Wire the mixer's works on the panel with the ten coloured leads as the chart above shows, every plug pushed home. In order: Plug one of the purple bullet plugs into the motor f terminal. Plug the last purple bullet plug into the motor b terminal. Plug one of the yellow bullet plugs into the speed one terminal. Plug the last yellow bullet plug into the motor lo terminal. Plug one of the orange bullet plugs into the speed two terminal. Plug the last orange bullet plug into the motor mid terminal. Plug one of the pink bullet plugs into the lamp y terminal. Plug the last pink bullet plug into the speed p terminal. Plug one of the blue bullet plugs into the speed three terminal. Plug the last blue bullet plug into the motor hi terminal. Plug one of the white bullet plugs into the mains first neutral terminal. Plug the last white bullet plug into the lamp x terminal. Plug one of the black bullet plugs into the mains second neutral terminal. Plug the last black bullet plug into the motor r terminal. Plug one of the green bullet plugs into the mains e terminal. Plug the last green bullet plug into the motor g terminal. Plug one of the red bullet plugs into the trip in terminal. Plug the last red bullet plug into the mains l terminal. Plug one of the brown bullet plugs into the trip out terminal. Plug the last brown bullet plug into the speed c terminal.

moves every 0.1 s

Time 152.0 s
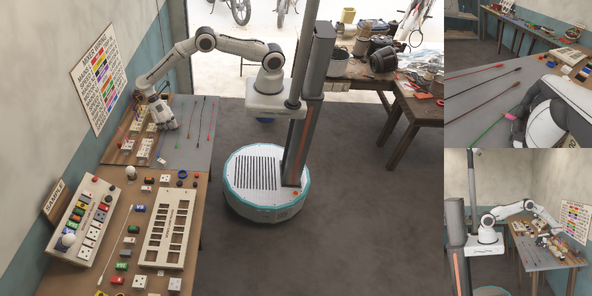C546 R434787574527596513542500409000t525552655i526578656m509563592r486559582l469559574e483669598

Rt500497500i500504500r500500501l500500501
Rt500494500i499508500m500500503r500497504l500498505
Rm500498510r501496505l500499505
Rt500497500m500498511r500499508l501497507
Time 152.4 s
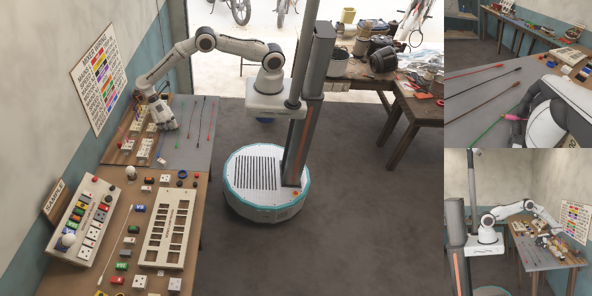C546 R434788574527596513542500409007t525546655i525587657m509562598r486556586l469557578e483669598

Rm500499509r500500506l501498505
Rm500500503r500501505l501498504
Rm500501502r500500503l500500502
R501497500r500500502l500500502
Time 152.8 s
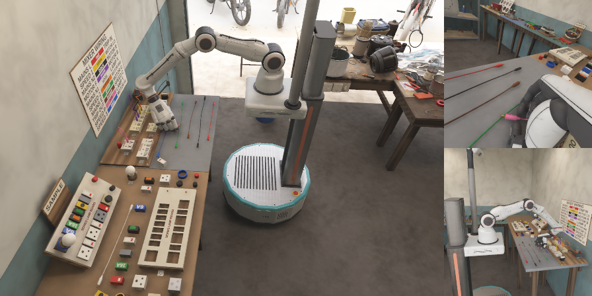C546 R434787574527596513542500409008t524546655i525587657m509562604r486557592l469555584e483669598

R500489500
R499481498500498500500m500500501r500500501l501500501
R499479495500488500500
R499481493500478500500
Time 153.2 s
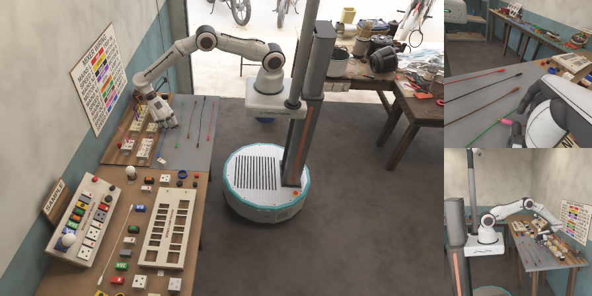C546 R433780572525596516552500415008t524546655i525587657m509562605r486557594l470555585e483666596

R499485491500473500500
R498488491501473500500
R498491491501478500500
R498492492501484499500
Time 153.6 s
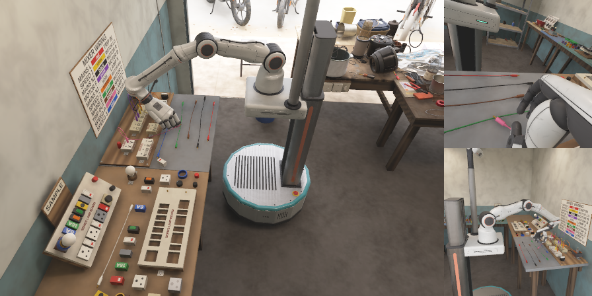C546 R431775568517596524579501439008t524546655i525587657m509562605r486557594l470555585e483671587

R499495496500492499500
R500498499500498500500
R501499501
hold
hold
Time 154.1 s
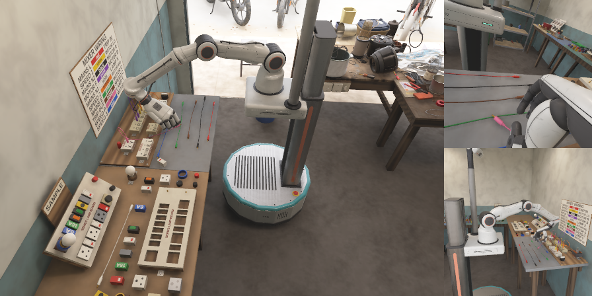C546 R431774567516595525582501442008t524546655i525587657m509562605r486557594l470555585e483673585

hold
R505507507500503500500
R509515514500508500500
R511522518500516500500
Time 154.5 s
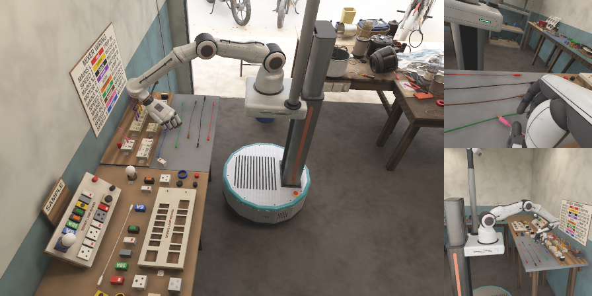C546 R433778570518595524578501438008t524546655i525587657m509562605r486557594l470555585e483672587

R510524516499521500500
R507523512499514500500
R503517505
R501509501500500501500
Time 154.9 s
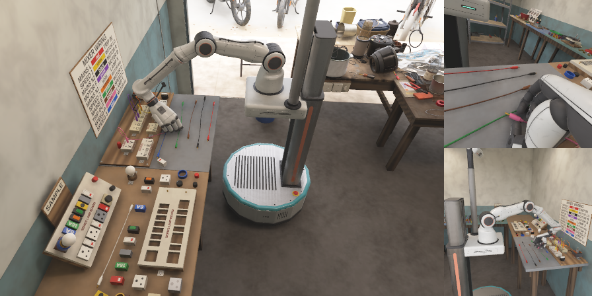C546 R436788574523595519564500423007t525546654i525587656m509562605r486557594l470555585e482673593

hold
hold
R501501501i499500501
Rt499499501
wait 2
R500501500t500504501i500495501
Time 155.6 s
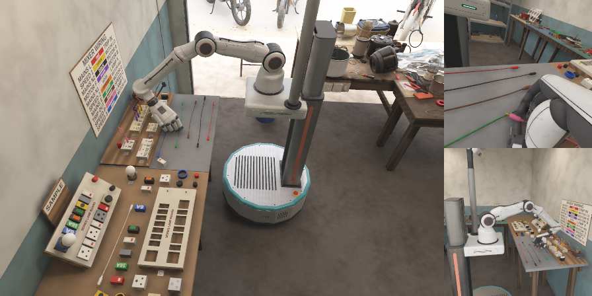C546 R436788574523595519564500423007t524546654i525588656m509562605r486557594l470555585e482672593

hold
Rt500504500i499500500
Rt500503500i500502500
Rt500503500
